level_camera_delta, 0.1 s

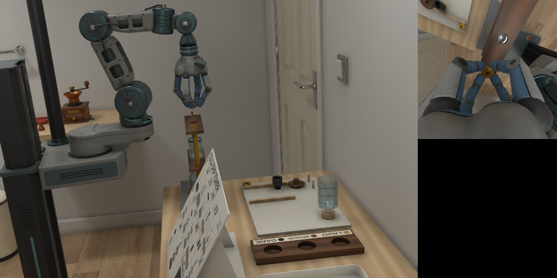R -81 369 1639, 0 100 0, -95 0 32, 22, tips 0 -20 157, 21 0 157, 0 22 157, -21 0 157. Base. Camera 692, -2 29 96, 100 8 0

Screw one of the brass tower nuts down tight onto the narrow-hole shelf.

R490505513500493501485t500510495i485500492m500483491r515500493 B500500500
